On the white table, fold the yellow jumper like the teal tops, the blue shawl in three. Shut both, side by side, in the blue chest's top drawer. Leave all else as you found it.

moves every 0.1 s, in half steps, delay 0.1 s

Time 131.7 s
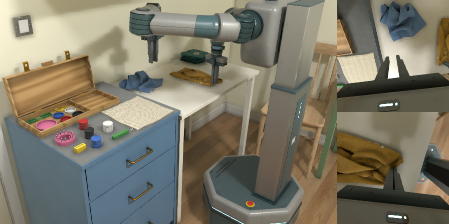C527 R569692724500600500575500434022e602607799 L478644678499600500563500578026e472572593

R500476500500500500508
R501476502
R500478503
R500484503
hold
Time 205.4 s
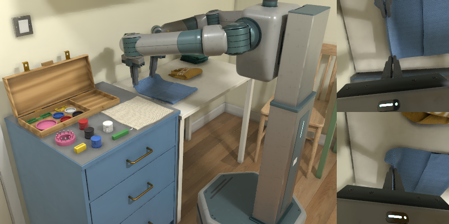C527 R475681722486599491581506441005e568597740 L453680692504599513581504442004e463598600

R533462476506500508500 L534462478506498508500e486474465
R535468475506500508500 L537468474506500508500
R537474474507500510500 L537472476509500509500
R538476473508502512500 L538478473510500511500
R540478473508502512500 L541480470510498511500
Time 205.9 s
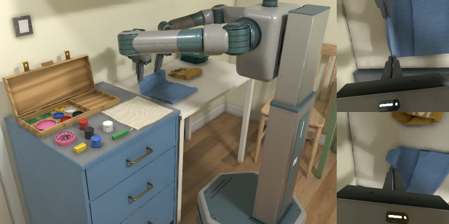C527 R483674717479598497579515441004e576592747 L461674687496598519581514443004e459593590

R544482471510502511500 L543482469510500511500
R543484469510500513500 L545484468510500511500
R545486468510500513500 L545486468510500513500
R545488468510500513500 L546488470510498513500
R545494468510502511500 L546492470510498513500
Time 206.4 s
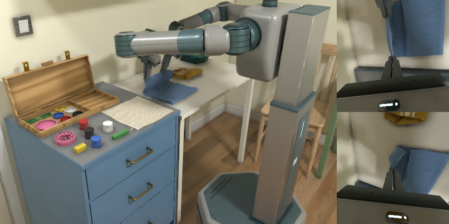C527 R491671711470595504577526442004e582590751 L469671680488596526580525445004e458592582

R543498469510502511500 L544498471510498511500e498506477
R544504471510502513500 L543504469510500513500e499510478
R544508471510500513500 L543510469510500513500e501518482
R543514469510500513500 L545514468510500513500e504526489
R541516470510502513500 L544516471510498513500
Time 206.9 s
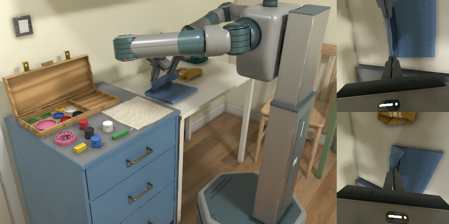C527 R502672703460591512573539444004e587592754 L480672673478591534577538449004e458595576

R541520470510502513500 L542520472510498513500
R540522473510502513500e500530496 L540522473510498513500
R538522473511502515500 L538522473511500515500
R538524473511502515500 L538524473511500515500
R537526474511500515500 L537528474511498515500
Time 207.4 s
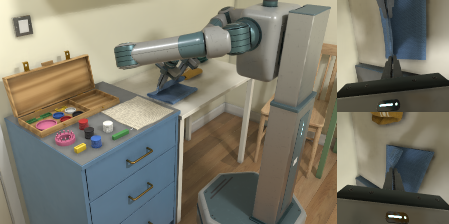C527 R510677697451585520567551447004e587599753 L489677667468585541573550453004e459604574

R535530475511500515500 L536528477511498515500
R533534476511502515500 L534532478511498515500
R532536479511502515500 L533534480511500515500
R527530481510502513500 L527532483510500513500
R520524486509502509500 L521524488509500509500e512534503
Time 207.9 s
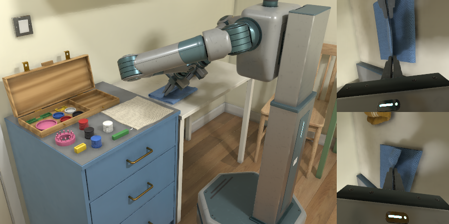C527 R517684692443577527561562451004e587612750 L496684662459578548567561458004e462617573

R512512492 L514514491505498506500e506520504
hold
R502500499
hold
hold
hold
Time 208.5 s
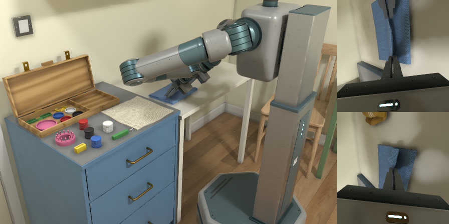C527 R518686691442576529559564452004e587615748 L497686661457576549566563460004e463619574

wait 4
R506498495500498500500 L506498495500502500500
R511498490498498501510 L511496490497502499510
R511496490498498501508 L510496489497502499508
R509496491497500499511 L507496492497500499514
R508496494496500495500 L506496495496500495500
R511494490494498492500 L510494493492500493500
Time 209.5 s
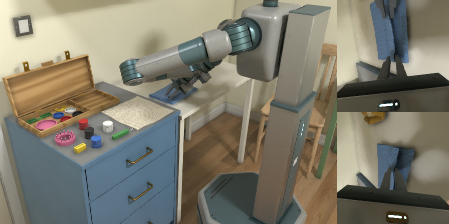C527 R520686690442577527561563451018e587615749 L499686660459577548567561458018e463619574

R518496487490498489500e499478507 L520496486490502487500
R528498480489498485500e499478507 L528498480489502485500
R532498479488498484500 L531498477486502484500
R531498477487498482500 L531498477486502484500
R532498479487498482500 L532498479486502484500
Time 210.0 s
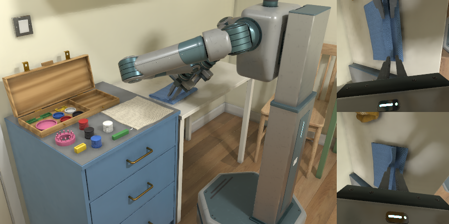C527 R525686686451585520568552448018e587611750 L504685656468585541572550452018e462615574

R530498479487498482500 L530498479485500483500
R530498479486498484500 L530496479485500483500
R528496480486498484500 L528496480486500484500
R528496480488500484500 L528496480486502484500
R527492481488500484504 L527492481489502485504
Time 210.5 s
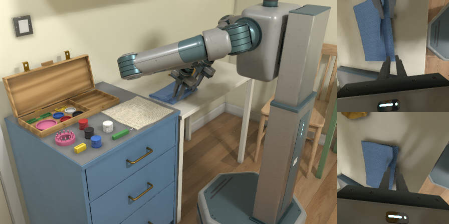C527 R532685681462592510574537444018e589609751 L510685651480593532577535447018e461612575

R525486482489498485500 L525484482489502485500
R525478482489498485503 L525478482489502485504
R523472483489498485500 L522472485487500486500e490466507
R518468487489498485500 L518470487487500486500e490462507
R512468492489498485500 L512468492489500485500
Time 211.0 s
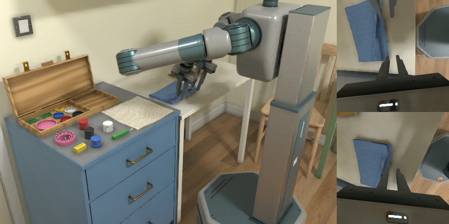C527 R537681678473596502578523442024e589604753 L515680648490597523580521444024e460606576

R507470497490500487503e506464513 L508468494490502487503
R504468498490500489500 L503468497490502489500
R501468497490498489500 L501468497490502489500
R501466497490498489500 L501468497490500489500
R500466496491498491500 L501466497490500489503
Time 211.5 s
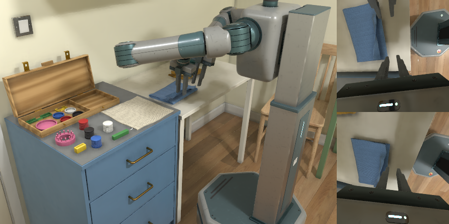C527 R537674677482598494580511442027e589596755 L516674647500599516581509442027e458599575

R499464498491500491500 L499464498491500491500
R500464496491500491503 L500464496493502490500
R500468496493500490500 L499468498494500492500
R500476496495498494500 L501474497495500494500
R501484497 L501484497
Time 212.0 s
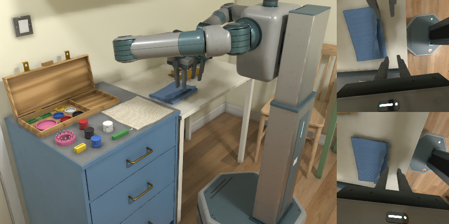C527 R537667676489599488581502442030e589591755 L515667646507599510581500441030e457594574

R502492499499500498500
hold
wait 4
L502500499
R502500499
hold
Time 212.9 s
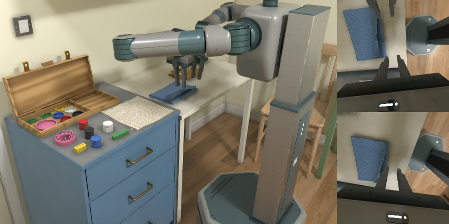C527 R537666676490599488581501442030e589591755 L515666646508599510581500441030e457593574

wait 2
R506496508 L493502508498500501497
R508492518 L482506519496500502500
R515486533502500499500 L469512534494500505492
R519482542503500497500e536476521 L460518543490500507485
R522480547e540476519 L456522547491500509500
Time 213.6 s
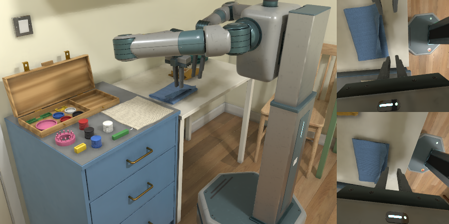C527 R538665680490599488581501442030e594589758 L511668650506600507581499441012e458593579

R522480547503500497500e539476517 L454524548491500509496
R524480546503500497500e541482516 L451524547493500508500
R523480545505500497500e538482515 L449526548494500507500
R525480544505500497500e537482514 L447528551
R524480542505500496500e535480513 L443528553499500503494
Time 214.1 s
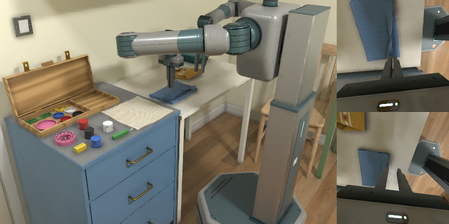C527 R543661691493599491581501442030e603584762 L500674661501600500581499441006e459594588

R525480544505500496500 L447532547
R525478546505500496500 L456536538
R527478549508500494500 L473544523
R526478552510500493500 L488548512
R522480547510500493500 L497546503
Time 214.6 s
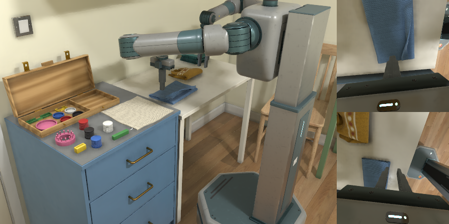C527 R548656702496600495581500442030e611579764 L490682670501600499581499441000e461599593

R516484539508500494500 L500538500
R509490524506500495500 L502524499
hold
hold
hold
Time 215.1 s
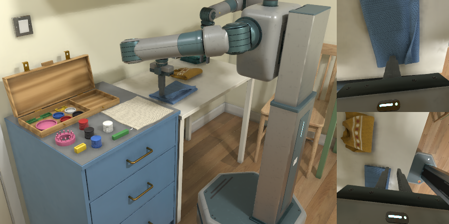C527 R551654708500600500581500442030e614577765 L490689671500600500581499441000e462602593

L501498497
hold
R501498497
L500498496
hold
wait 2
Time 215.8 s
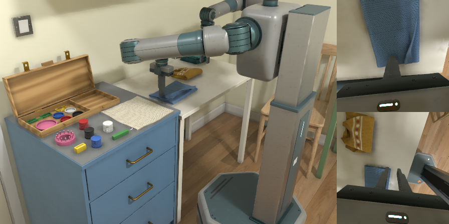C527 R551654708500600500581500442030e613577765 L490689670500600500581500441000e461602592

L506498495
L513498490e498494501
L521498484
R501498497 L527498478
L529498478
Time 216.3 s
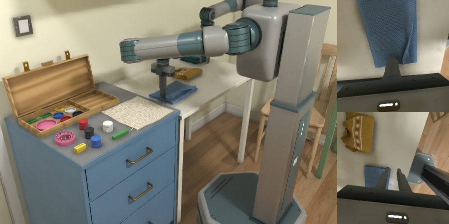C527 R551654708500600500581500442030e613577765 L493689668500600500581500441000e461602592

L531498477
L530498475
L532498474
L533498476
L533498476
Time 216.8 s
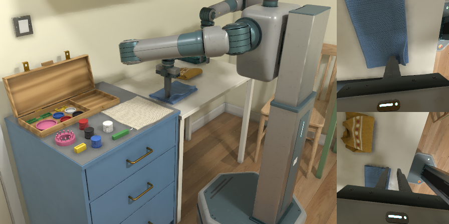C527 R551654708500600500581500442030e613577765 L500689663500600500581500441000e461603590

L533496476
L533496476
L533496476
L533496476
L533494476500500500500
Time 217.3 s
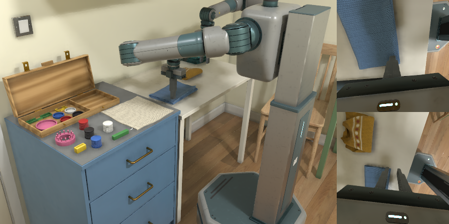C527 R551654708500600500581500442030e613577765 L507688658500600500581500441000e461604589

L531492477
L528490476
L528488476
L527482477
L526476479
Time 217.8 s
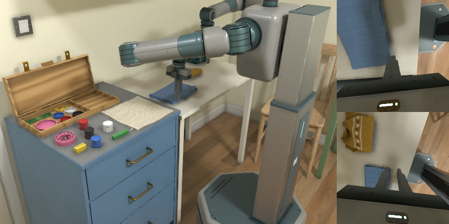C527 R551654708500600500581500442030e613577765 L513686653500600500581500441000e461604588

L522470481
L519468484500500500510
L514468487500500500507
L510468489e496476502
L508466488500500500506
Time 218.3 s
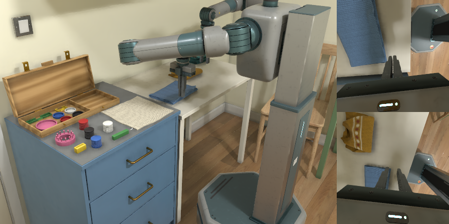C527 R551654708500600500581500442030e613577765 L517679650500600500581500441004e460601588

L506464489500500500509
L503464488
L501462488500500500505
L499460487
L496460486
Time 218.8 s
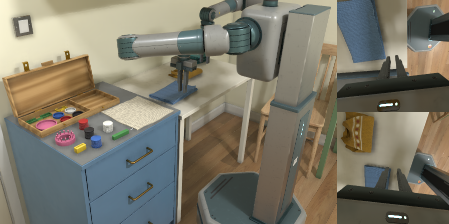C527 R551654708500600500581500442030e613577765 L517671647500600501581501441018e459595587

L495464489
L498472490
hold
L501492497499500498503
hold
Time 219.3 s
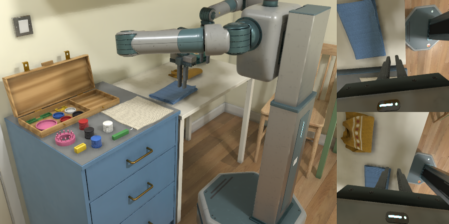C527 R551654708500600500581500442030e613577765 L517666646500600500581500441021e458592585

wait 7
L502500499
hold
hold
hold
E503499
E519495
E548487
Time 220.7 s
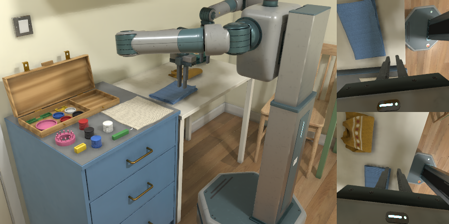C527 R551654708500600500581500442030e613577765 L517666646501600500581500441021e458592585

E581477
E606470
E616467
E607470
E581477
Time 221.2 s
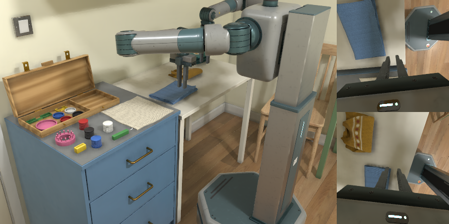C527 R551654708500600500581500442030e613577765 L517666646501600500581500441021e458592585

hold
hold
hold
hold
hold
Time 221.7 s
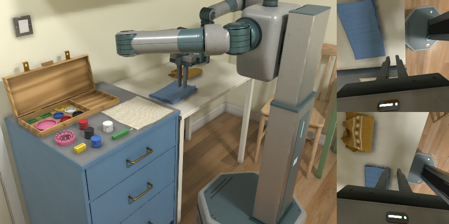C527 R551654708500600500581500442030e613577765 L517666646501600500581500441021e458592585

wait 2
E494503
E474516
E446534
E423548
E419551
E438539
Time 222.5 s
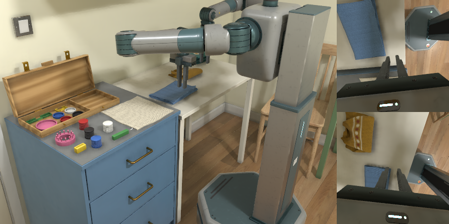C527 R551654708500600500581500442030e613577765 L517666646501600500581500441021e458592585

hold
hold
hold
hold
hold
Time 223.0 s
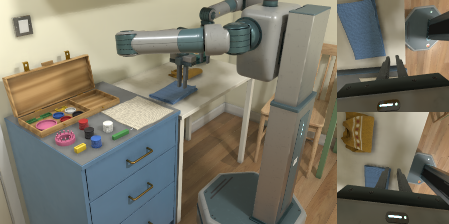C527 R551654708500600500581500442030e613577765 L517666646501600500581500441021e458592585

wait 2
B497502500
B488507500
B476515500
B466521500
B457526501
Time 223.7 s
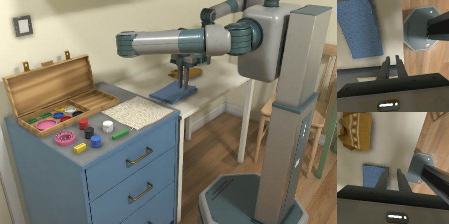C527 R553654701500600499581500442030e617577755 L519666639501600499581499441021e462592575

B451530501
B449532501
B449532501
B452530501
B458526500
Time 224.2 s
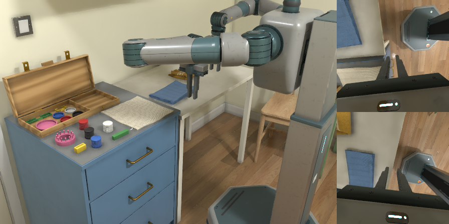C527 R564654670500600500582500442030e627577724 L530666608501600500581500442021e473592544

B466521500
B476515500
B488507500
hold
hold
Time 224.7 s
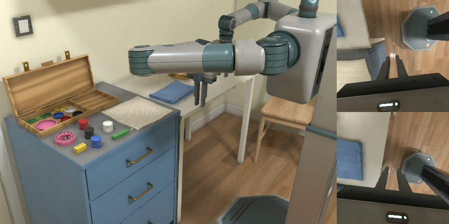C527 R569653655500600500582500442030e631577712 L535666592501600501581500442021e477592532

L502498502
hold
hold
hold
hold
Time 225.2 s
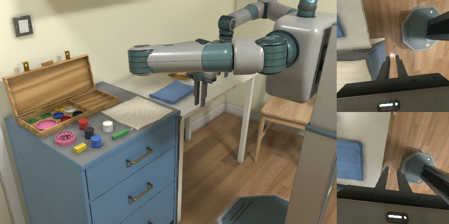C527 R569654655500600500582500442030e631577712 L535666593501600500581500442021e477592532

hold
hold
hold
L499500496
L491504489
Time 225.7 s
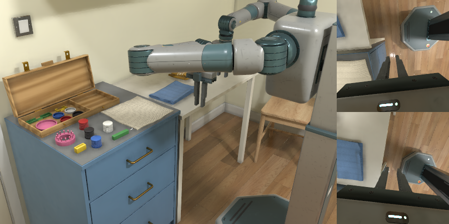C527 R569654656500600500582500442030e631577712 L535666593501600500581500442021e477592532

L477512477502500502503
L459520463502502504500
L447528450505502505504
L441534445505502505500
L438536441505502505503
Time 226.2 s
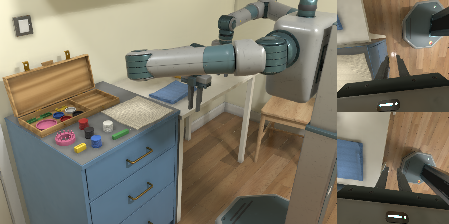C527 R569654656500600500582500442030e631577713 L526671585498600502581503441028e476594517

L438536443503502508500
L439538445503502508503
L441540447503502508500
L441540447505502507500
L443540445507502511500
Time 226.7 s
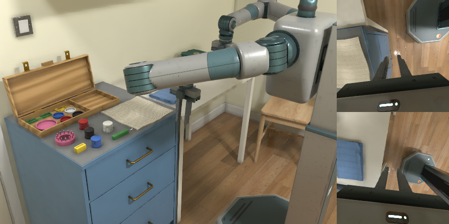C527 R569654656500600500582500442030e631577713 L512680573493600505579508440034e478597496

L443542445512502515500e522504406
L441546445517502522500
L441548445522502527500
L443550445524502531500
L445548447524502531500
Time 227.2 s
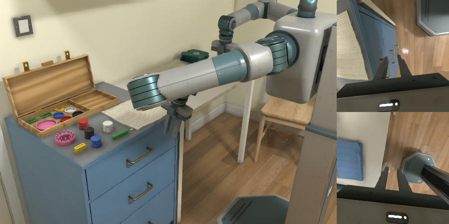C527 R569654656500600500582500442030e631577712 L498691561477596518575529441034e485600473

L450546454524502531500
L455540461524500531500
L460534469526500531500
L464530474526500531500
L467526480526500533500
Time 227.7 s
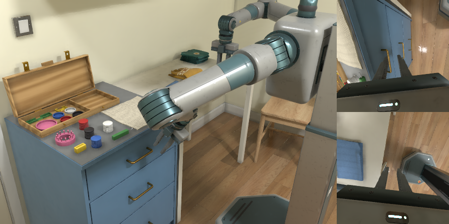C527 R569654655500600500582500442030e631577713 L487701552456583535565556448034e495604457

L472522483526500533500
L472518487524500531500
L477516491524500529500
L483510496521500526500
L490506499517500520500
